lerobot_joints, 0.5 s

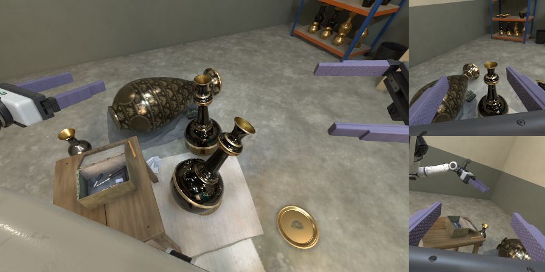R joints 46 33 -21 83 -52 89 -72, 465 -92 906, -21 97 -7, 96 22 18, 128. L joints -40 34 59 135 77 -44 169, 414 457 840, 97 -8 -25, -7 -100 6, 106. Torso joints 142. Head 20 50. Camera 142 26 1107, 61 22 -76, 34 -94 0
{"right_j1.pos": 46.2, "right_j2.pos": 32.6, "right_j3.pos": -21.0, "right_j4.pos": 83.2, "right_j5.pos": -51.6, "right_j6.pos": 89.1, "right_j7.pos": -72.5, "right_grip.pos": 100, "left_j1.pos": -39.8, "left_j2.pos": 34.3, "left_j3.pos": 58.6, "left_j4.pos": 135.0, "left_j5.pos": 77.3, "left_j6.pos": -44.0, "left_j7.pos": 169.0, "left_grip.pos": 83, "t1.pos": 142.4, "pan.pos": 20.2, "tilt.pos": 49.9}

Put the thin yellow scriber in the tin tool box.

{"right_j1.pos": 46.2, "right_j2.pos": 32.6, "right_j3.pos": -21.0, "right_j4.pos": 83.1, "right_j5.pos": -51.6, "right_j6.pos": 89.2, "right_j7.pos": -72.5, "right_grip.pos": 100, "left_j1.pos": -6.8, "left_j2.pos": 19.6, "left_j3.pos": 50.7, "left_j4.pos": 133.7, "left_j5.pos": 52.5, "left_j6.pos": -80.2, "left_j7.pos": 172.4, "left_grip.pos": 77, "t1.pos": 142.3, "pan.pos": 20.2, "tilt.pos": 49.9}
